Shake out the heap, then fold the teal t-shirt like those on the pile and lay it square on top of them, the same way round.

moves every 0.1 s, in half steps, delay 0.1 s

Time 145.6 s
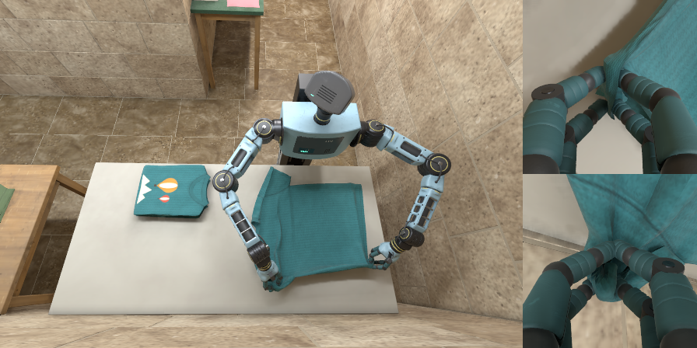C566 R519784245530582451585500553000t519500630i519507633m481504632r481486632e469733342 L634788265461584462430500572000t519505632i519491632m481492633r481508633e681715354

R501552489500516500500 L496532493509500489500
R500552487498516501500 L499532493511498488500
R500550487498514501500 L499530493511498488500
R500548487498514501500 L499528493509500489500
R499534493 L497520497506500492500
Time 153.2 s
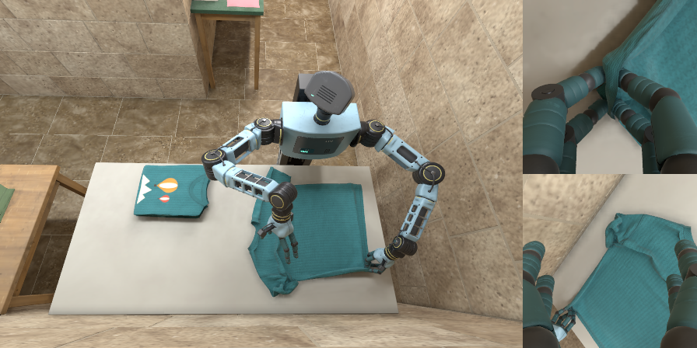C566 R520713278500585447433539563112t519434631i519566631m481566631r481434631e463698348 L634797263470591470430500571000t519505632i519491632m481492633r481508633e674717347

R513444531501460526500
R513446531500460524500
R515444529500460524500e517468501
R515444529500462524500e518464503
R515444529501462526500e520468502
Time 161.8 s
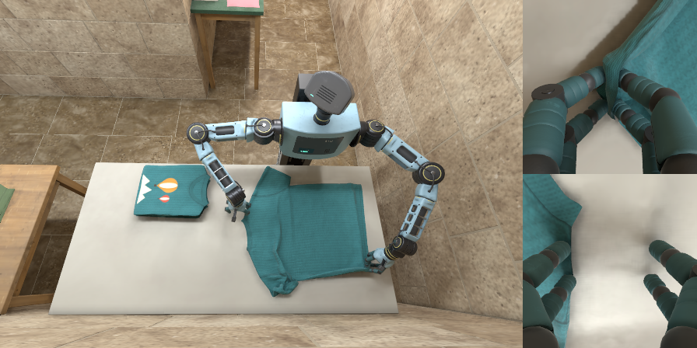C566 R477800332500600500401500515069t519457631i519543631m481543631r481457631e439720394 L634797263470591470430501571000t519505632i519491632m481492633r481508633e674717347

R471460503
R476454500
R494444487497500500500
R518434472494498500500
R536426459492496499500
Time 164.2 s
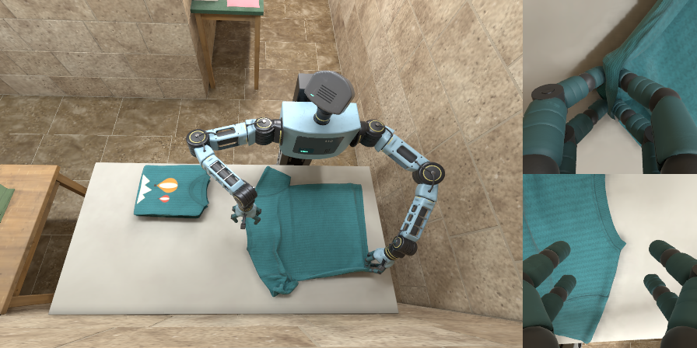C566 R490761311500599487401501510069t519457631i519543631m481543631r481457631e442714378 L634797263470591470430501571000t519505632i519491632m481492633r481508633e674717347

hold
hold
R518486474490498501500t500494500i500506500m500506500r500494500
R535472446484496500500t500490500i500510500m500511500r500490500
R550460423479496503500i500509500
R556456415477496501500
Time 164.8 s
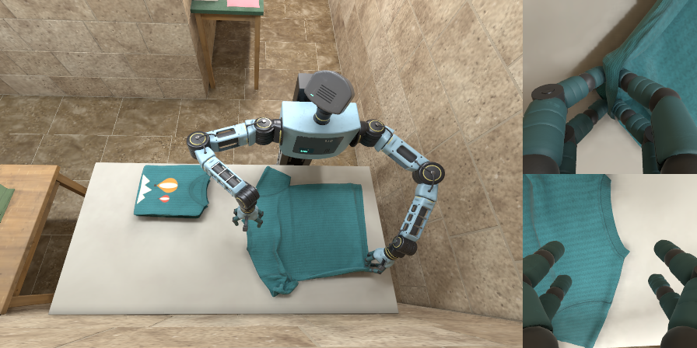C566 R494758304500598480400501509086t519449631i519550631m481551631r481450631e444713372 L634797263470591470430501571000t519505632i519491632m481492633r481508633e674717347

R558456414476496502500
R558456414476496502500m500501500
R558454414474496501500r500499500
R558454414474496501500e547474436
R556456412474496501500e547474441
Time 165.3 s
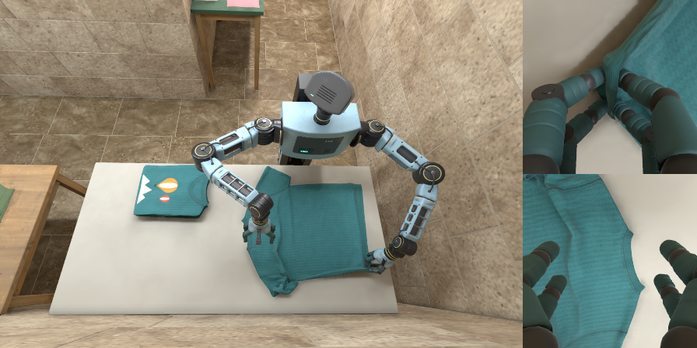C566 R505749286499594465400501506089t519447631i519553631m481553631r481447631e451709358 L634797263470591470430501571000t519505632i519491632m481492633r481508633e674717347

R556456412476496502500e553480439
R556456412474496501500e554482443
R556456412474496501500
R555454413474494501500
R554458419476494502500
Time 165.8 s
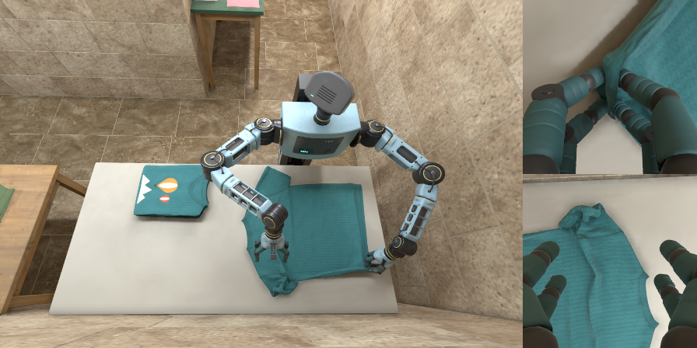C566 R517740267499587450400501503089t519447631i519553631m481553631r481447631e462704347 L634797263470591470430501571000t519505632i519491632m481492633r481508633e674717347

R538470443
R521482469487498500500
hold
hold
hold
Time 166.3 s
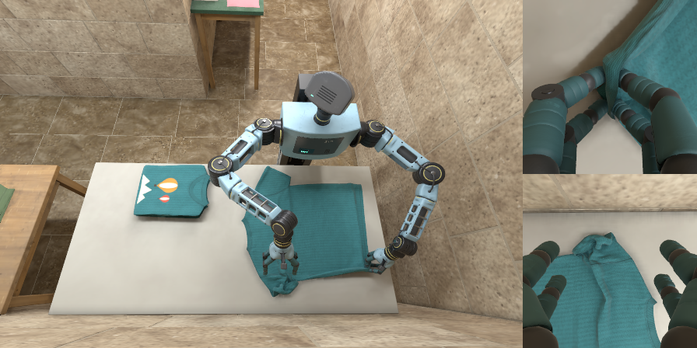C566 R522736259499583444400500501089t519447631i519553631m481553631r481447631e467703343 L634797263470591470430501572000t519505632i519491632m481492633r481508633e674717347

R500500503500500500500
R502512499t500512500i500489500m500489500r500512500
R505530490
R507548484t500512500i500489500m500489500r500512500
R509558479t500512500i500489500m500489500r500512500
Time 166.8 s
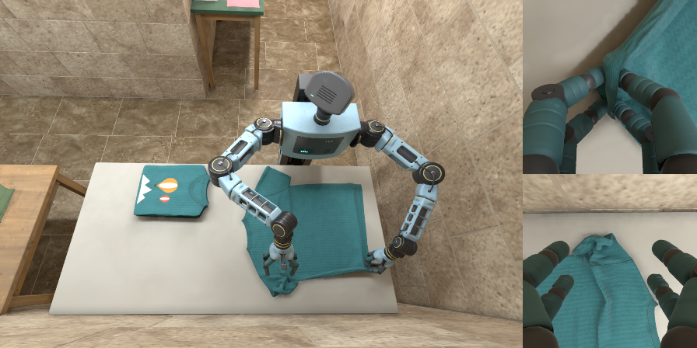C566 R522739257499583444400500501068t519459631i519543631m481543631r481458631e468705342 L634797263470591470430501571000t519505632i519491632m481492633r481508633e674717347

R509560479t500512500i500489500m500489500r500512500
R509560479t500505500i500489500m500489500r500511500
R509560479t500505500i500495500m500495500r500505500
R509562479i500495500m500495500r500504500
R507562478t500505499i500493499m500493499r500507499
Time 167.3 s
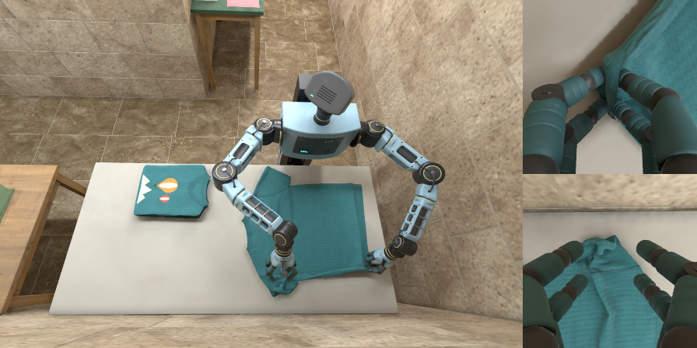C566 R524752252499583444400500501044t519471631i519531631m481532632r481470631e471710339 L634797263470591470430501571000t519505632i519491632m481492633r481508633e674717347

R510562478497500500500t500513497i500479495m500479495r500521495
R509562479t500499500i500499500m500498500r500501500
R509562479t500496501r500494501
R509560479r500490502
R507560478
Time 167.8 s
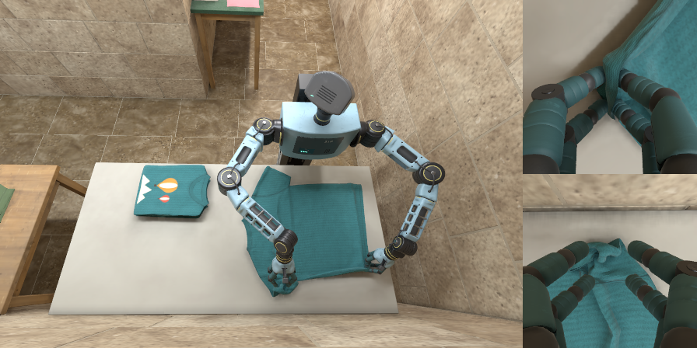C566 R526765247499582443400500501037t519473631i519526631m481526631r481474631e475715336 L634797263470591470430501571000t519505632i519491632m481492633r481508633e674717347

R510560478m500502500
R509562479
R509562479
R509562479
R507556481
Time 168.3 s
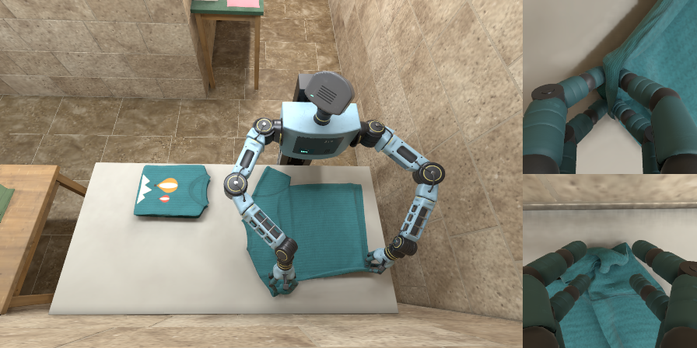C566 R528778242499582443400500501039t519472631i519528631m481528631r481472631e481721333 L634797263470591470430501571000t519505632i519491632m481492633r481508633e675717347

R505548485
R502540490
R499536493
R499534496
R499534496
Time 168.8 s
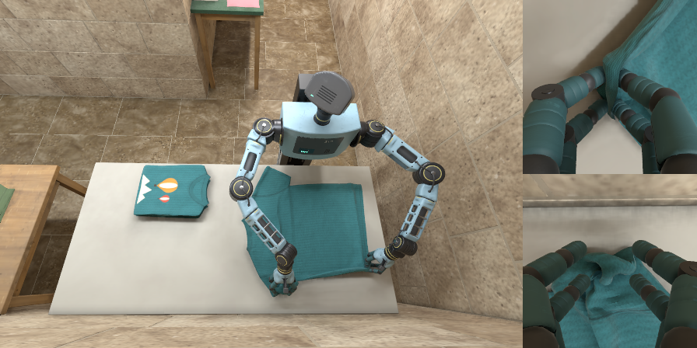C566 R529787239499582443400500501039t519472631i519528631m481528631r481472631e485726332 L634797263470591470430501571000t519505632i519491632m481492633r481508633e675717347

R498534494
R498536494
R499536493
R500536494
R500528497
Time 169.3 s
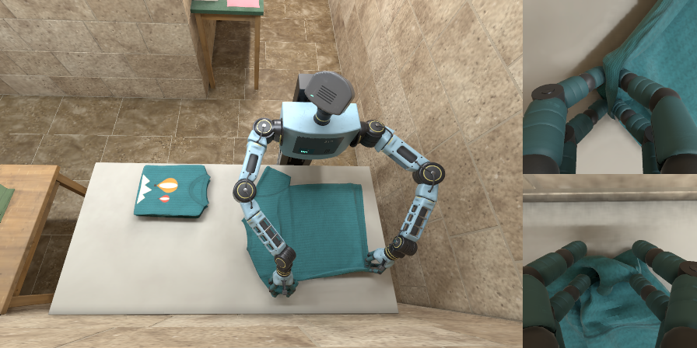C566 R529795237499582443400500501039t519472631i519528631m481528631r481472631e489730332 L634797263470591470430500571000t519505632i519491632m481492633r481508633e675717347

R500516500
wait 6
R498498504
hold
hold
Rt500505500i500495500m500495500r500505500
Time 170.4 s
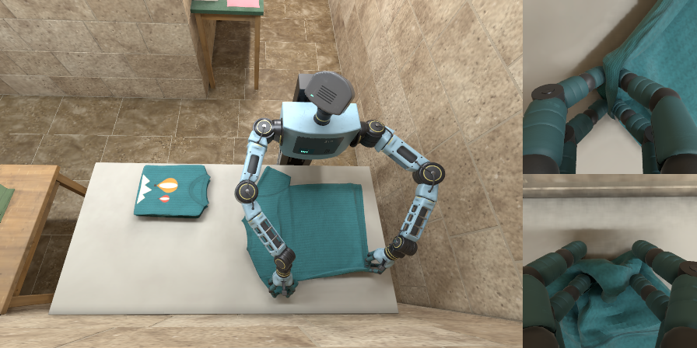C566 R529797237499582443400500501039t519472631i519528631m481528631r481472631e490731332 L634797263470591470430500571000t519505632i519491632m481492633r481508633e675717347

hold
Rt500505500i500495500m500495500r500505500
Rt500505500i500495500m500495500r500505500
Rt500505500i500495500m500495500r500505500
Rt500505500i500495500m500495500r500505500
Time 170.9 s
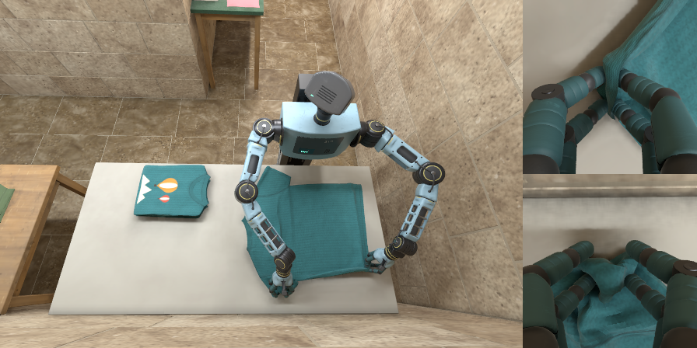C566 R529797237499582443400500501024t519480631i519520631m481521631r481479631e490731332 L634797263470591470430500571000t519505632i519491632m481492633r481508633e675717347

Rt500505500i500495500m500495500r500505500
Rt500505500i500495500m500495500r500505500
Rt500505500i500495500m500495500r500505500
Rt500505500i500495500m500495500r500505500
Rt500505500i500495500m500494500r500506500
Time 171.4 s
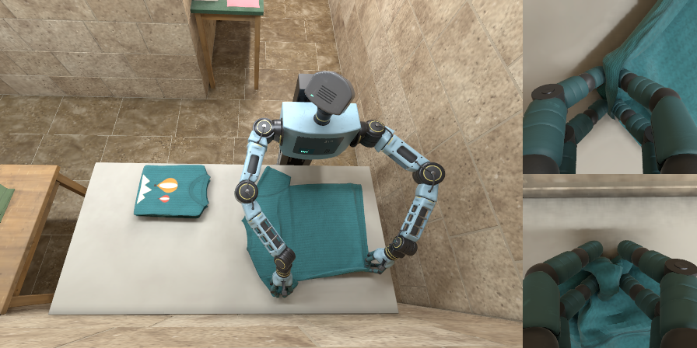C566 R529797237499582443400500501009t519488631i519513631m481514631r481486631e490731332 L634797263470591470430500571000t519505632i519491632m481492633r481508633e675717347

Rt500505500i500495500m500494500r500506500
Rt500505500i500495500m500494500r500506500
Rt500505500i500495500m500494500r500506500
Rt500505500i500495500m500493499r500507499
Rt500506500i500494500m500492499r500509499
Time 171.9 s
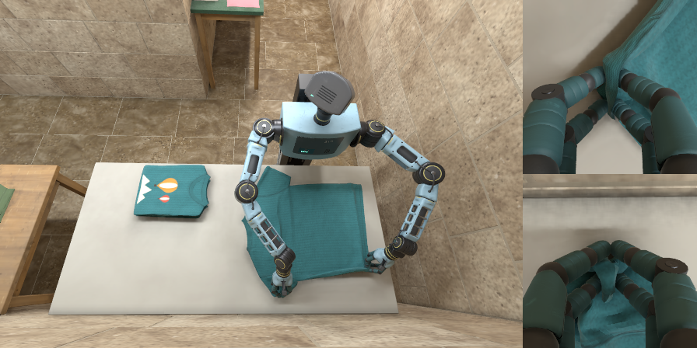C566 R529797237499582443400500501000t519494632i519508632m481510633r481490633e490731332 L634797263470591470430500571000t519505632i519491632m481492633r481508633e675717347

Ri500493499m500495498r500505498
Rt500507497i500490496m500488495r500512495
Rt500520488i500469481m500468481r500533481
Rt500533475i500454459m500453459r500548459
Rt500539463i500449437m500447437r500553437
Rt500538464
Rt500537466
Rt500536467
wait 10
R500486497 L503496500502502499500
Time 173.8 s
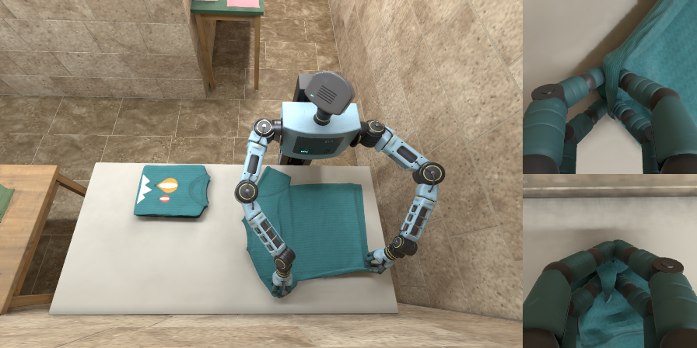C566 R529797237499582443400500501000t519500630i519507633m481509633r481491633e490731332 L634797263470591470430500571000t519505632i519491632m481492633r481508633e675717347

R500472494502500499500 L506494500503506497500
R502460490503500500500 L510490499503508497500
R501456489 L510490499503508497500
R502456487503500500500 L511488498503508497500
R502456487504500499500 L510490499503508497500
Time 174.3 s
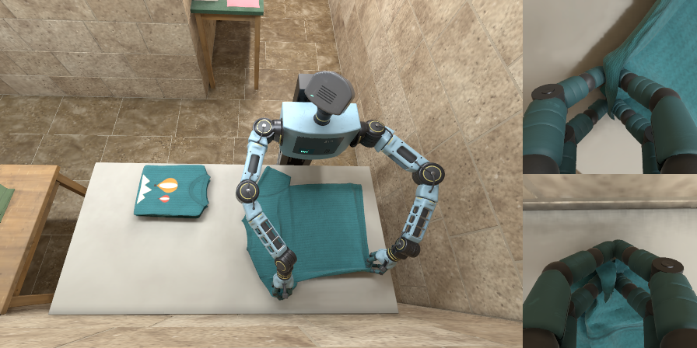C566 R529790234499583444400500501000t519500630i519507633m481509633r481491633e491728331 L636795262470592473433500575000t519505632i519491632m481492633r481508633e674717346

R502458487 L511490498503508497500
R501458492504500499500 L510490499503508497500
R502460506506500500500 L508488503503508495500
R500462521507500502500 L505486509503508495500
R499464533507500502500 L500486513502508496500
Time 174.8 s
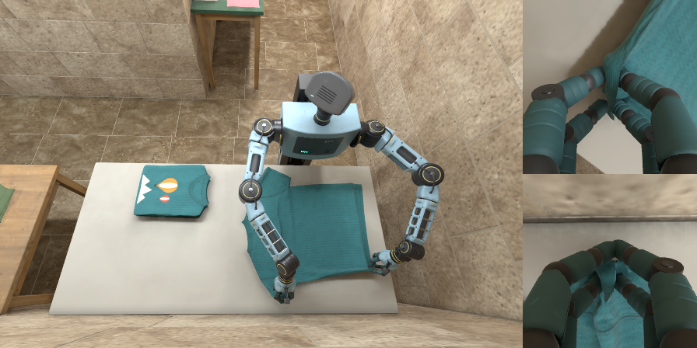C566 R529782233499585448400500501000t519500630i519507633m481509633r481491633e493724330 L638793262471593477438500578000t519505632i519491632m481492633r481508633e673717346

R497464537508498501500 L500484516502508496500
R499466538508498501500 L500486516503508497500
R499466538508498501500 L502486514503508497500
R499466538508498501500 L500486516503508497500
R499466538508498501500 L500486516502508496500
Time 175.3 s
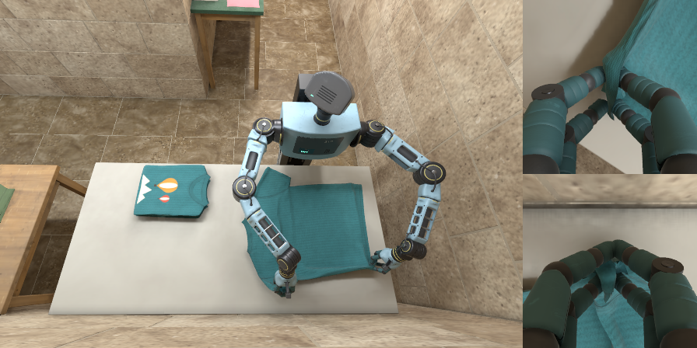C566 R529775241499588452400499500000t519500630i519507633m481509633r481491633e487720331 L639791265472594481442499582000t519505632i519491632m481492633r481508633e674715347

R499466538508498501500 L500486516502508496500
R499466538508498501500 L500486516502508496500
R497464537508498501500 L502486514503508497500
R499466538508498501500 L500486516503508497500
R498468541511498501500 L500484518503510497500
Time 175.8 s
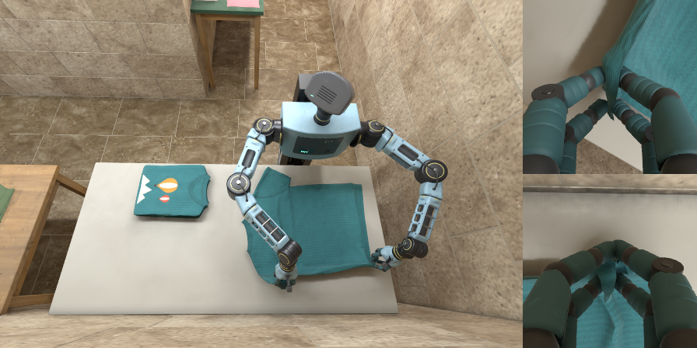C566 R529768248500590457400499498000t519500630i519507633m481509633r481491633e482716333 L639788267473595484447499585000t519505632i519491632m481492633r481508633e675714348

R497472542514498501500 L498484523502510496500
R495474546516498500500e490478506 L498484525502510496500
R495474546516496500500e491480505 L497486527502510496500e503486503
R495474546514496501500 L497486527503510495500
R495474546515496503500 L497484527503510495500
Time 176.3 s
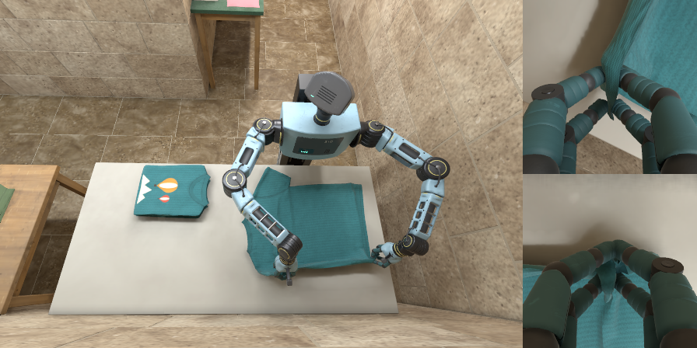C566 R529763257500594466400499496000t519500630i519507633m481509633r481491633e479712335 L639785272475596487453500588000t519505632i519491632m481492633r481508633e677711350

R495476546515496503500 L497486527503510495500
R495474546517496501500 L498486525502510496500
R495474546516496500500 L498486525502510496500
R497476545514498501500 L498486525502508496500
R497482534511498501500 L498490520503506497500
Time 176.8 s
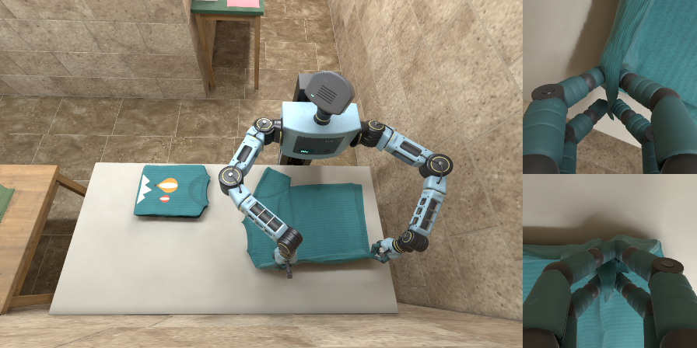C566 R528758266500597476400498493000t519500630i519507633m481509633r481491633e476710336 L638783277477597490459500591000t519505632i519491632m481492633r481508633e678709352

L498494513502504499500
hold
hold
hold
hold
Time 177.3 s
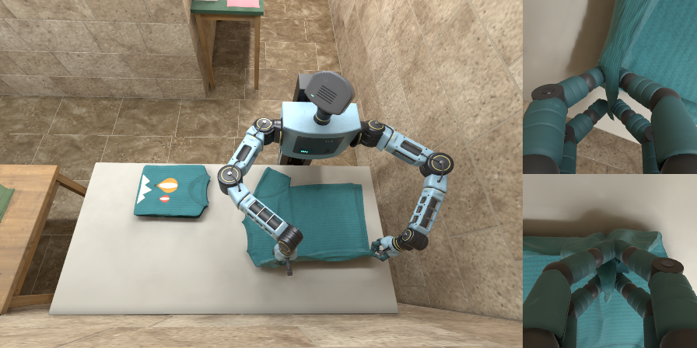C566 R528757268500598479400498493000t519500630i519507633m481509633r481491633e476709336 L638782278478597491461499592000t519505632i519491632m481492633r481508633e679709352

hold
hold
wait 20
R499508517 L499502508499502498500
R498514528 L499504514500504497500
R497522539 L497506518500506497500
